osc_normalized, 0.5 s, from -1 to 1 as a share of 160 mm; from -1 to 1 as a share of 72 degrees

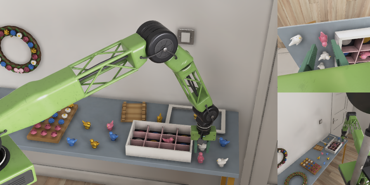R 945 -212 64, 0 0 -100, -74 67 0, 44. Base. Camera -139 -1113 1339, 51 65 -56, 78 -63 -2

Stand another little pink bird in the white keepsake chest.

[0.005, 0.002, -0.282, -0.003, -0.001, -0.009, 0.15, 0.000, 0.000, 0.000]
